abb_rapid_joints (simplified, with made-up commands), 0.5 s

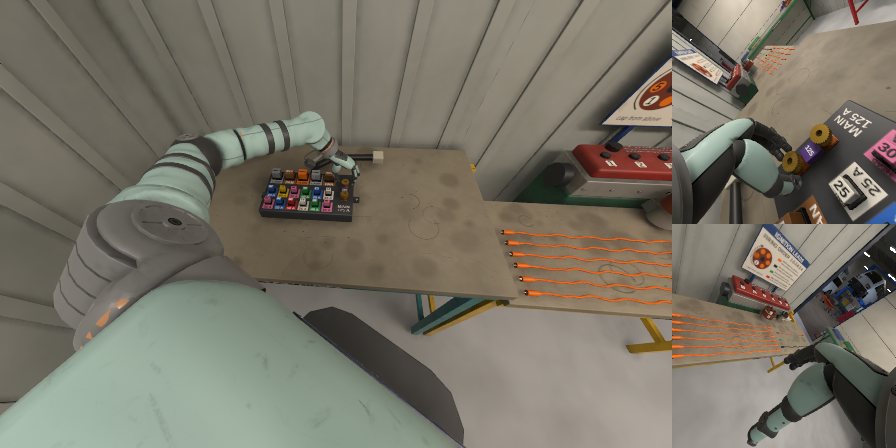R joints 37 137 -33 118 -90 60 -152, 356 -471 399, 0 0 -100, 91 -42 0, 81, tips 13 -10 103, 18 89 104, 3 90 105. L joints 41 63 -47 77 118 -62 -34, 510 330 70, -1 1 -100, -54 84 2, 29, tips 9 -18 104, 18 -61 106, 3 -59 104. Torso joints 360. Base. Camera 65 42 600, 45 33 -83, 57 -82 -2
T_ROB_R: MoveAbsJ [36.7,136.5,-33.2,118.1,-90.5,60.0,-152.3], v10, fine, tool0;
T_ROB_R: g_MoveTo 80.6;
T_ROB_R: Set_thumb [12.6,-10.4,103.3];
T_ROB_R: Set_index [17.8,89.0,104.3];
T_ROB_R: Set_middle [3.4,89.6,105.3];
T_ROB_L: MoveAbsJ [41.4,62.6,-47.2,76.9,118.5,-62.1,-34.2], v10, fine, tool0;
T_ROB_L: g_MoveTo 29.0;
T_ROB_L: Set_thumb [9.4,-18.4,104.1];
T_ROB_L: Set_index [18.3,-61.3,105.7];
T_ROB_L: Set_middle [3.2,-58.6,104.1];
Set_torso [360.4];
Set_base [0.0,0.0,0.0];

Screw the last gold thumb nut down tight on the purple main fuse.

T_ROB_R: MoveAbsJ [36.5,136.4,-33.1,118.0,-90.6,60.1,-152.2], v10, fine, tool0;
T_ROB_L: MoveAbsJ [39.2,67.4,-52.7,98.9,61.2,-57.9,63.4], v200, fine, tool0;
T_ROB_L: g_MoveTo 29.4;
T_ROB_L: Set_thumb [11.4,-18.3,104.1];
T_ROB_L: Set_index [18.3,-60.3,105.7];
T_ROB_L: Set_middle [3.2,-59.6,105.1];
